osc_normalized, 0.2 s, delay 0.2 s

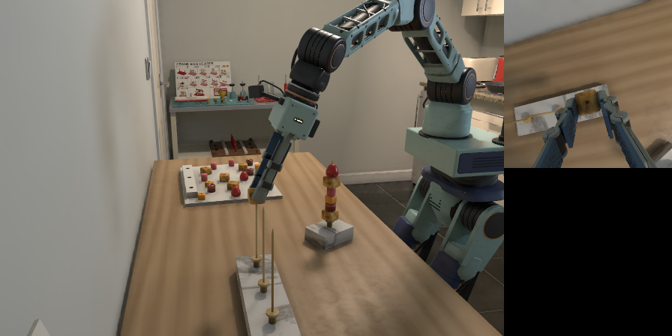R 661 383 209, 41 -1 -91, -1 -100 0, 31. Base. Camera 794 1160 504, -14 -94 -31, -99 15 -1

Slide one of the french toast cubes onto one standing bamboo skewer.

[0.002, 0.000, -0.248, 0.000, 0.000, 0.000, 0.59, 0.000, 0.000, 0.000]
